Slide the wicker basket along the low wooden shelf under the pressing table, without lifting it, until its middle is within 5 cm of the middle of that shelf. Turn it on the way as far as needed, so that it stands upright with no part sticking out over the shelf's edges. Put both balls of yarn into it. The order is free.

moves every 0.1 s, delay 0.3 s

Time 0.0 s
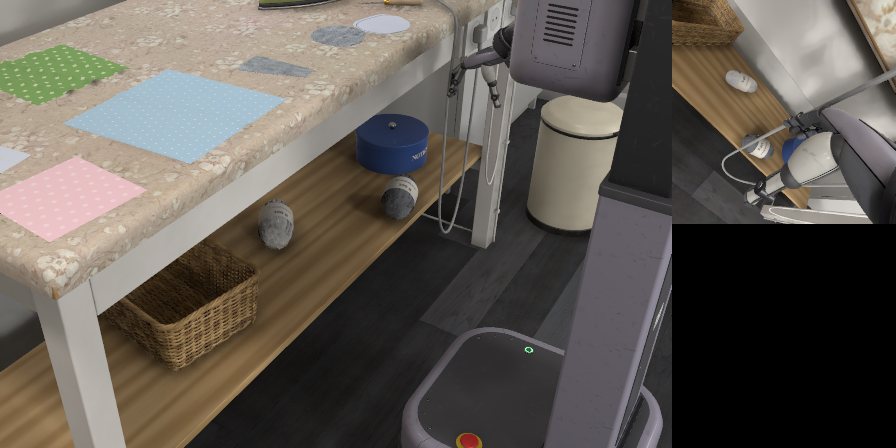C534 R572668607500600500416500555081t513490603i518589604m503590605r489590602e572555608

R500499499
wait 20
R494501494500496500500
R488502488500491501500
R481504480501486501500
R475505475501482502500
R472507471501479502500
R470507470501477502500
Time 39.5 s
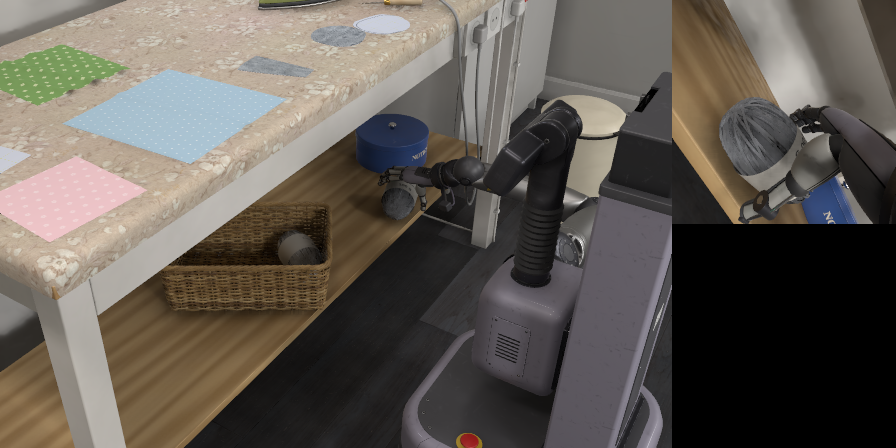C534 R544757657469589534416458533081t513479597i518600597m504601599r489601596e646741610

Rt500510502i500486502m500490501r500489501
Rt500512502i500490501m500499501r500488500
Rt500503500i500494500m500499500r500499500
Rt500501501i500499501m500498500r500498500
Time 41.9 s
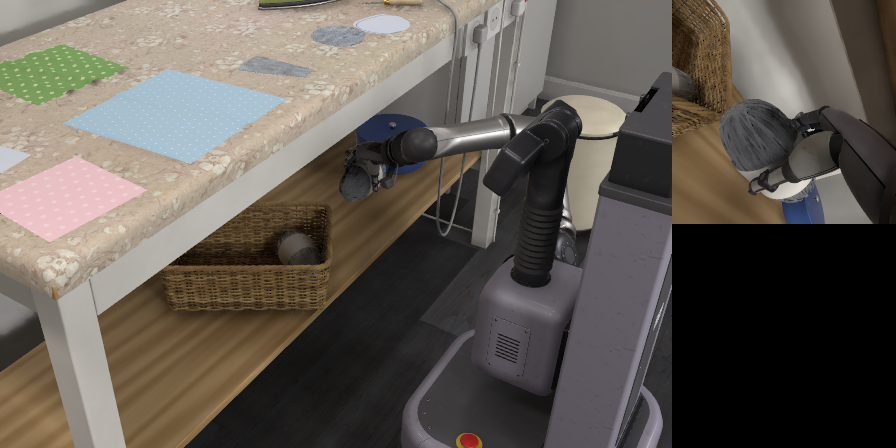C534 R515719616486593534426467559065t513499606i517575606m504578606r490578602e613694614

R437498454497509498500t499509501i500495500
R437498453497510498500
R438498453498510498500r500498500
R439498454498509498500t499508500i500495500m500496500r500497500
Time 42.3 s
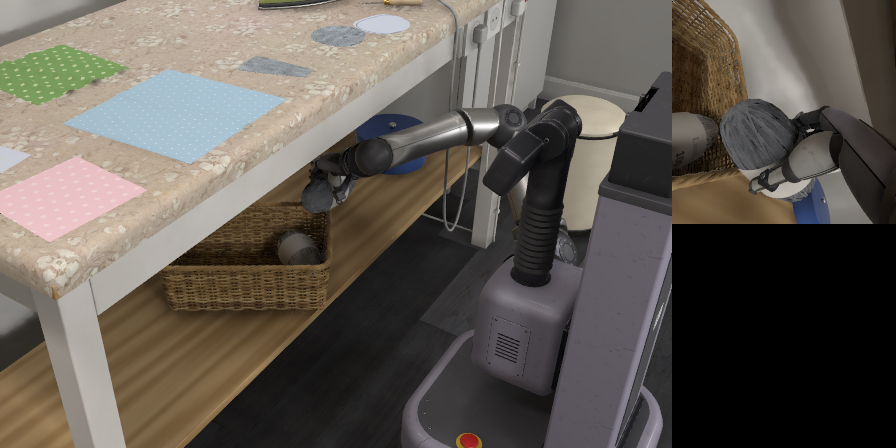C534 R494718600493595532433472569062t513501606i517574606m504577605r490577603e583681601

R442498457498509498500
R450498463498507499500i500495500m500496500
R460498470498506499500t500509500i500495500m500496500r499497500
R475498481i500495500
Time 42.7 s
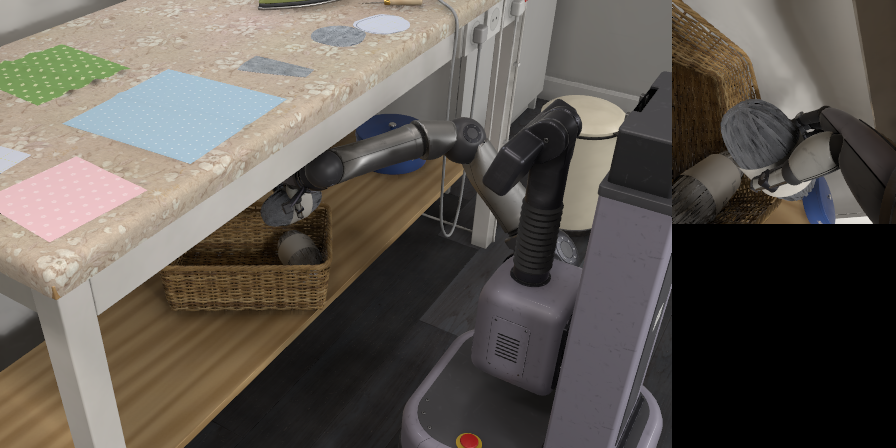C534 R477718588498595530439475575060t512502606i517573606m504576605r490576602e566682588

R487498490t500510500i500494500m500496500
Rr500497500
hold
Rt500511500m500496500
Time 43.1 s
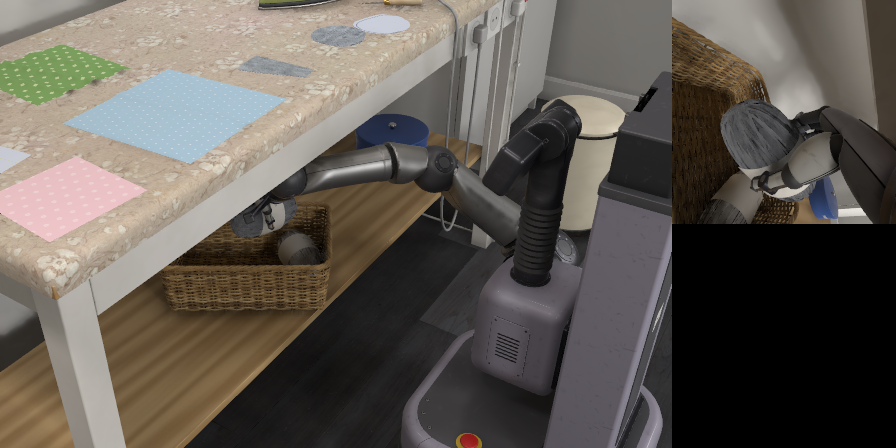C534 R465718578502596528444478580058t512502606i517572606m504574605r489575602e550689571

Ri500494500
hold
Rt499511500m500496500
R501499500m500496499
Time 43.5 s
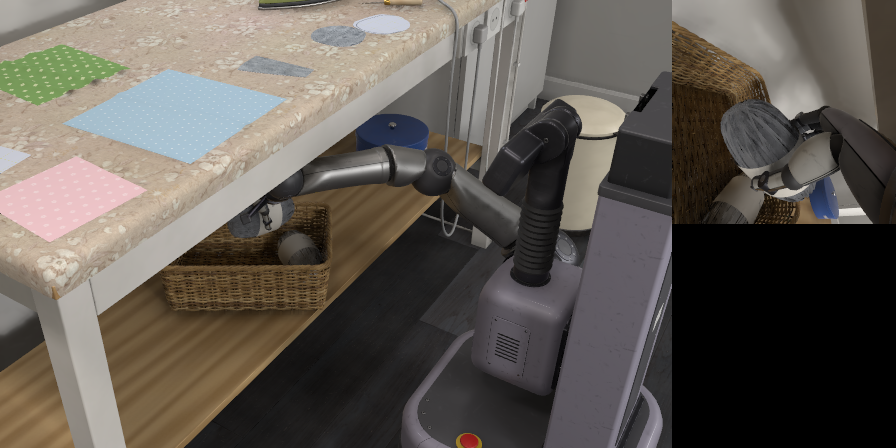C534 R464718578501596528444478580057t513503605i517571606m503574606r489574602e550689570

R502499500i500494499r500498500
hold
hold
Rt500512500m500496500r500497500
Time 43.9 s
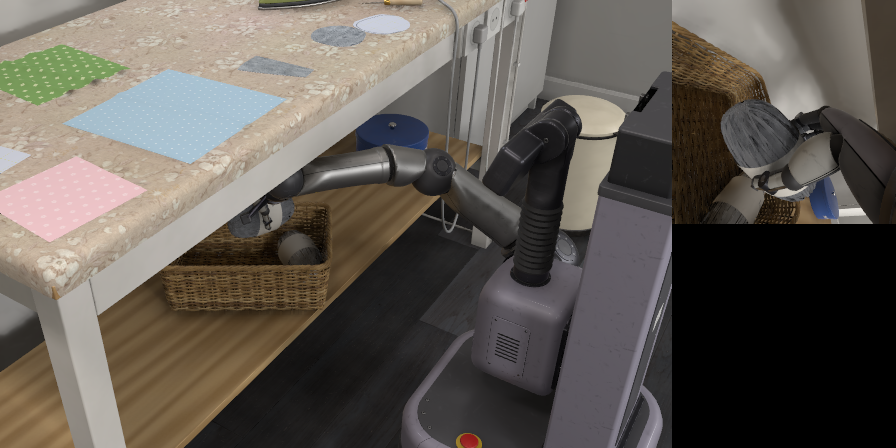C534 R464718578501596528444477579056t512503605i517571606m503573605r489574602e550689570

hold
hold
R498511500499501499500
R496524501498501498500t499512499i500494500m500496500
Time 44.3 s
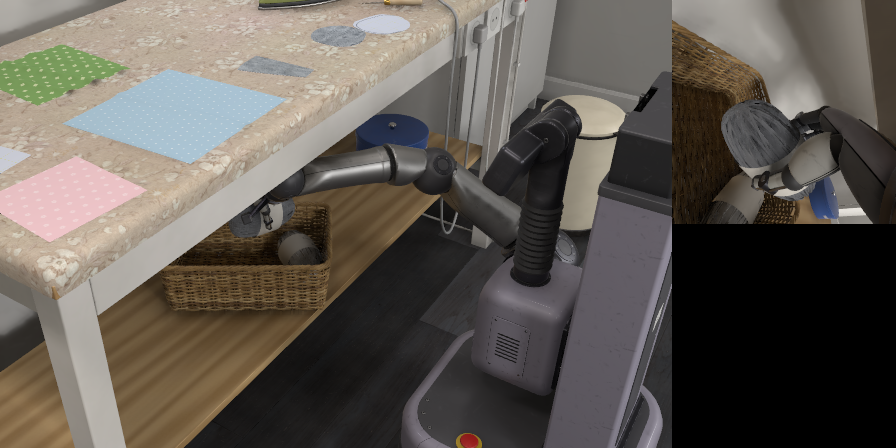C534 R465718578501596528444477579055t512504605i517570605m503572605r489573603e550689571

R494538502497501497500
R494544502496500497500
R493548502496500497500t500513499i500493499m500494499
R493549502495500497500
R493549502495500497500t500514499i500492499
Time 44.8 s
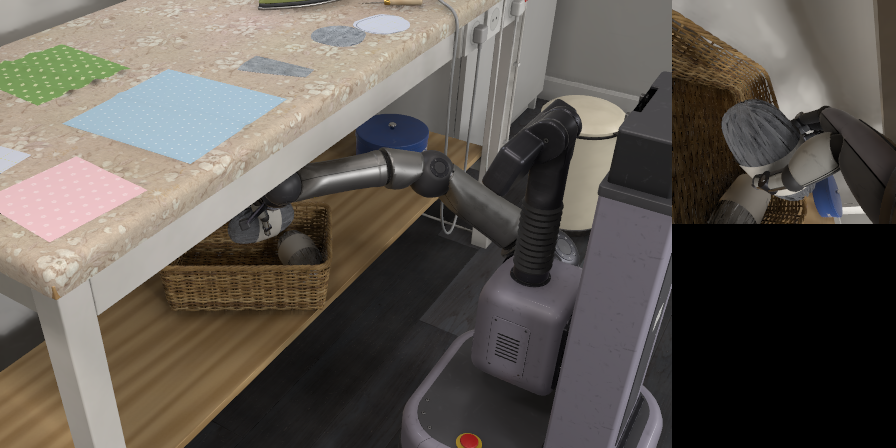C534 R464725579503596526444480580054t512504605i517569605m503572606r489573603e548693572

R493548502495500497500
R494544502496500497500
R495538502497500498500
R497526501
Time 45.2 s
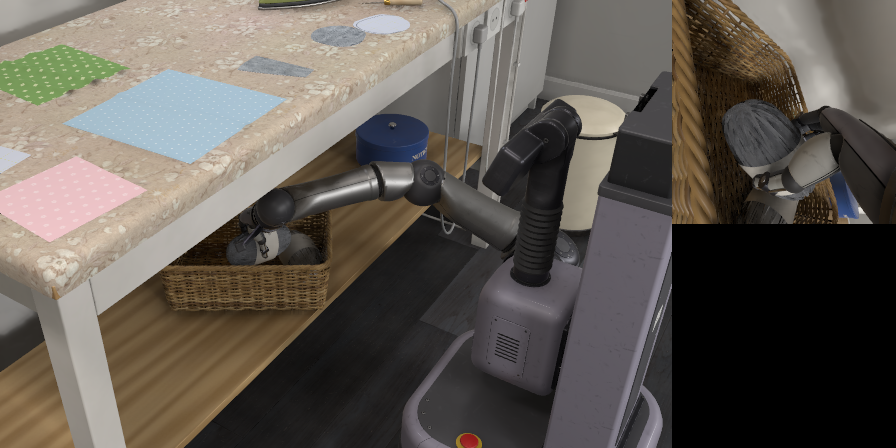C534 R461740579507598521443486581052t512505605i517568605m503571605r489572603e545700574

R498514500
R499505500i500493500r500497500
hold
hold
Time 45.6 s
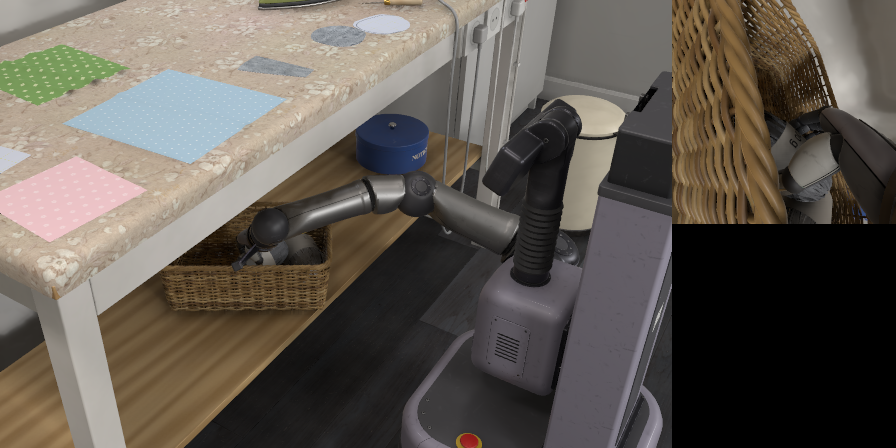C534 R460752580509598518443490582051t512506604i517568605m503570605r489572602e543705574

hold
Rt500510500i500495500m500497500
Rt500503500i500498500m500499500r500499500
Rt500499500i500501500m500501500r500501500
Rt500498500i500502500m500502500r500503500
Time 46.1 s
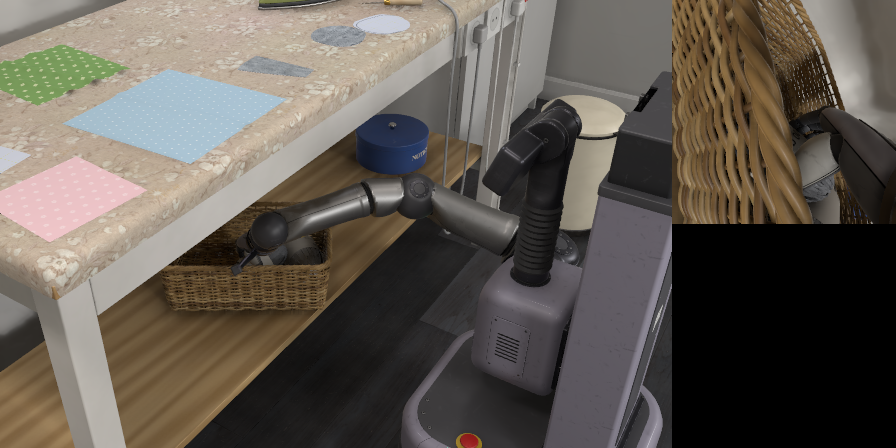C534 R460753580509598518443490582050t512506604i517568605m503569605r489571603e542705574

Rt500497500i500504500m500504500r500504500
Rt500496500i500504500m500505500r500505500
Rt500490500i500514500m500512500r500511500
Rt501484497i500518498m500519499r500515498
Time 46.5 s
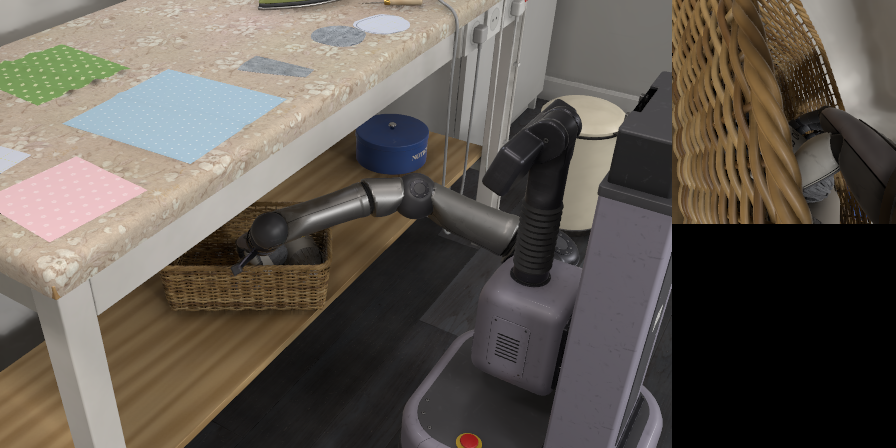C534 R460753580509598518443490582055t512503604i518570606m503571605r489573603e542705574

Rt501484494i500520494m500519496r500516496
Rt501490495r500513496
hold
Ri500502499m500502499
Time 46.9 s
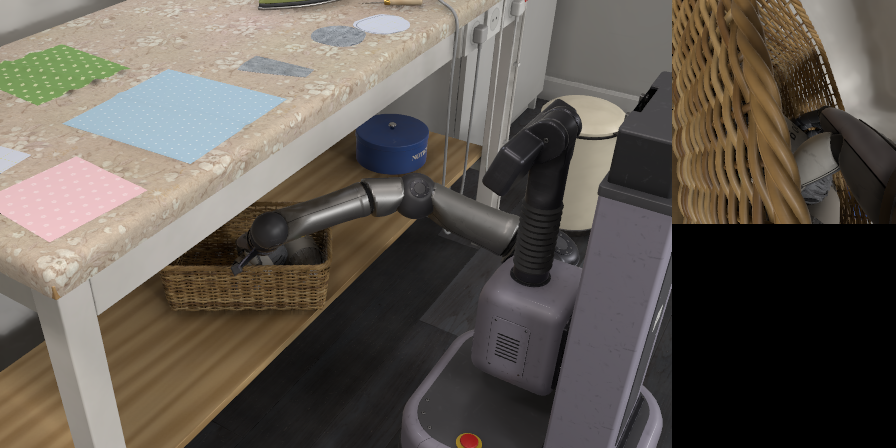C534 R460753580509598518443490582081t512490603i518587605m503588605r489587602e542705574

R503498500t501499500
R513494501500500502500t500499500
R528488501501500505500
R545482502501500508500t499500500
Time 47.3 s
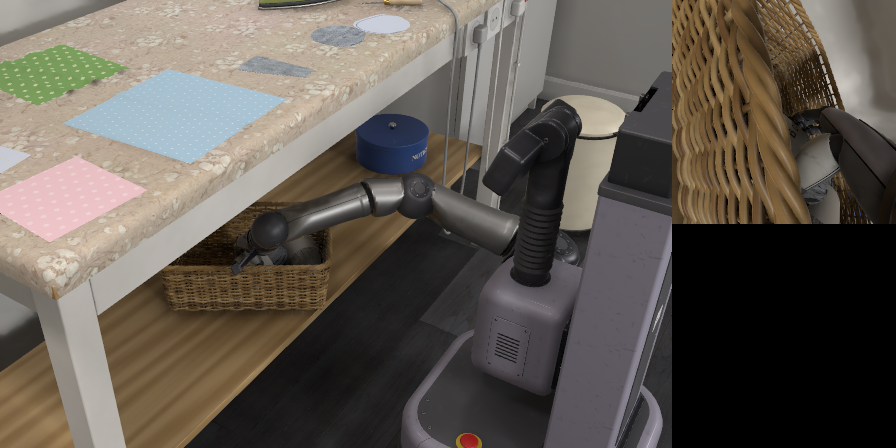C534 R460753580509598518443490582081t513483599i518596600m503596601r489597598e542705574

R558477503502500510500
R563477508502500510500
R562479514501500509500
R551486522501499506500
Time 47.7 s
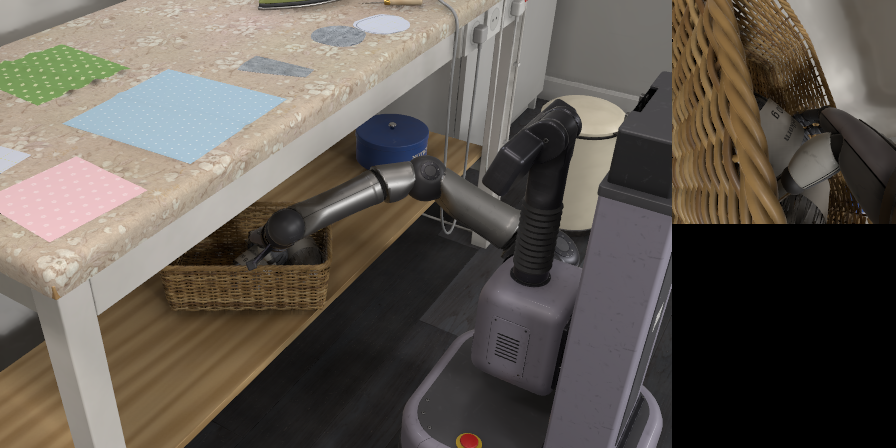C534 R468749581503598519444486581081t513482599i518597600m503597601r489597598e548699580

R539492528500498503500
R530497534500496501500e538500531
R526499538500496500500e537504531
R526499543500495499500
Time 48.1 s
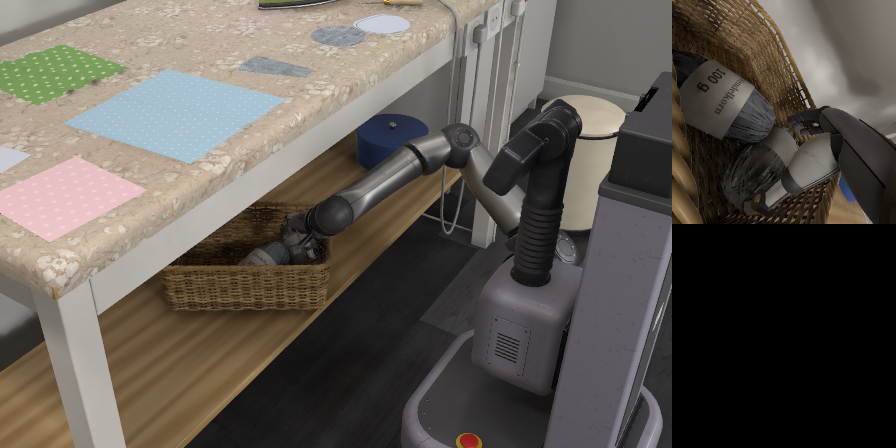C534 R485743585493598520445479581081t513483599i518596600m503597601r489597598e564687593

R527500547500495499500
R527499550500495499500
R526499553500495500500t497499500
R524499554499494500500t496499500
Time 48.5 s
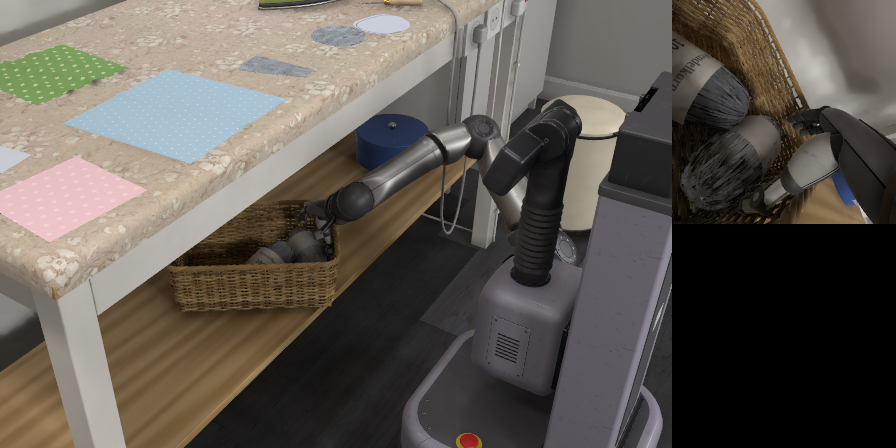C534 R495743599492598520441480578081t515483600i518596600m503597601r489597598e579688605

R522500555499493500500
R518500556499493500500t497500499
R513499557500493500500
R505499557500493500500
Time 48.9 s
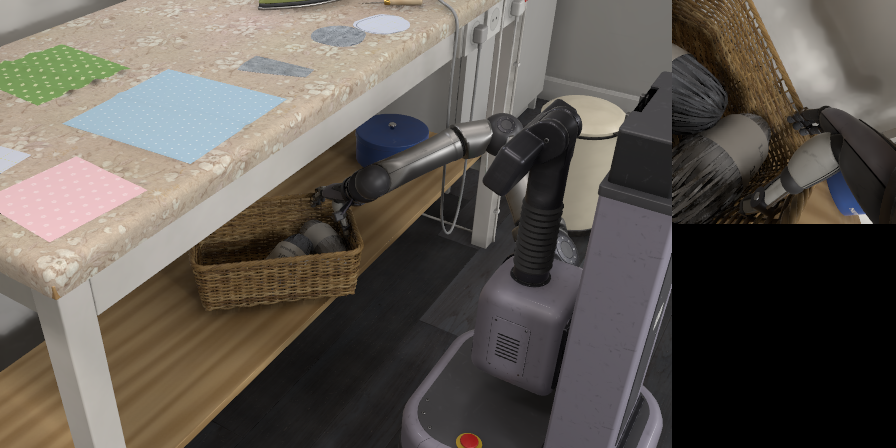C534 R502743616491598518436480574081t513482600i518596600m503597601r490596599e593692613

R497499557500492499500e510518510
R485499553500491499500t500499500r499502499
R473499548500491500500t501499500
R461500539500492500500
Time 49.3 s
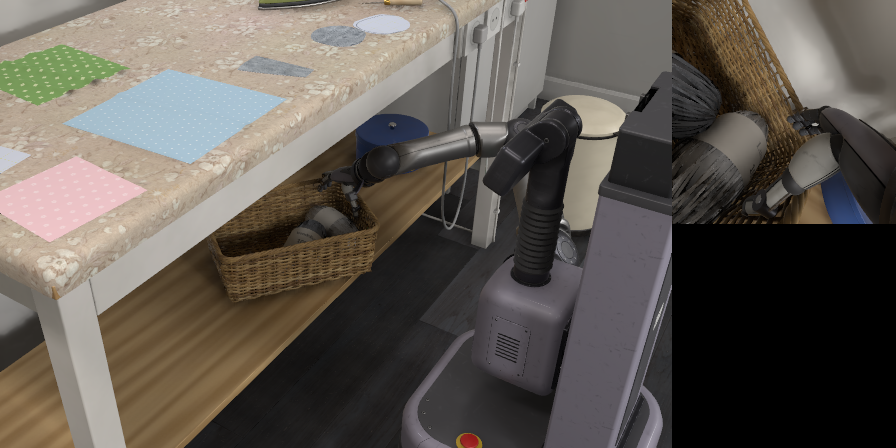C534 R505743633490598517430481569081t511483599i518596600m503597601r490596599e601697617

R452500531500492500500t501500500
R447499521500493500500r499503498
R445499514500494500500
R451499507500495501500r500503499
